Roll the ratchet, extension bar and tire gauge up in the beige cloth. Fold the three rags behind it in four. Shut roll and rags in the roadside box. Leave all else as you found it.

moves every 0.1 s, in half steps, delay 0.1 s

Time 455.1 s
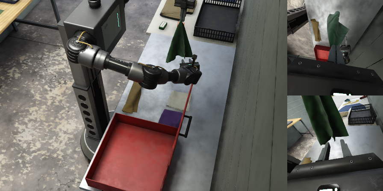C550 R559823589492534594600500508034e502769504 L551768615490595471594500467002e533702693

hold
hold
hold
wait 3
R497502508
R497504516500500500497
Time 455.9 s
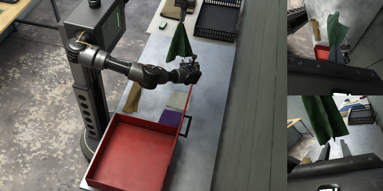C550 R559823589492534594600500508034e502769504 L551768615490595471594499467002e533702693

R494508528
R493510532
R493510534
R495510530
R496508524500500500497
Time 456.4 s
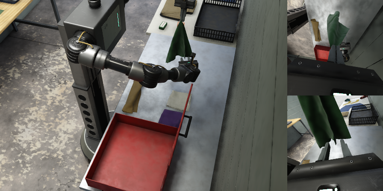C550 R558825596492534594600500508031e503771508 L551768615490595471594499467002e533702693

R497506514
R497502506
hold
hold
R500500500500500500494
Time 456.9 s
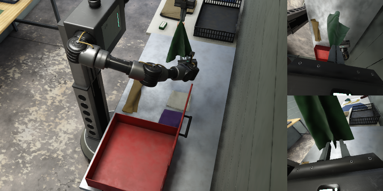C550 R557826599492534594600500508028e503772511 L551768615490595471594499467002e533702693

hold
hold
R500500502500500500494
hold
hold
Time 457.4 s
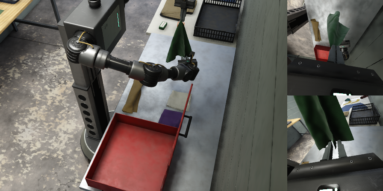C550 R557826599492534594600500508016e503772511 L551768615490595471594499467002e533702693

R498500500500500500494
hold
hold
R500500500500500500497
hold
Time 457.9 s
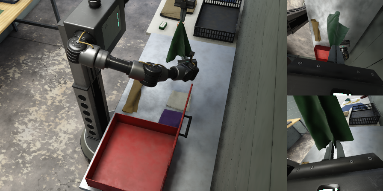C550 R557826600492534594600500508010e503772511 L551768615490595471594499467002e533702693

R500500500500500500497
hold
hold
hold
R497496494496500500500 L502500504
R495494486492502499504 L505502510
